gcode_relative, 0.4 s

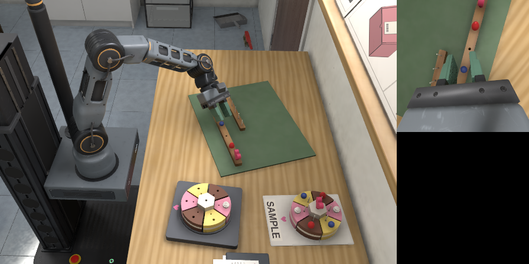R 513 92 79, 46 -54 -71, -76 -65 0, 27. Base. Camera 467 -886 1002, -3 70 -72, 100 4 0

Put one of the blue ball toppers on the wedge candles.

G91 G1 X-0.4 Y5.7 Z-1.2 A-0.3 B0.0 C0.6 S27.0
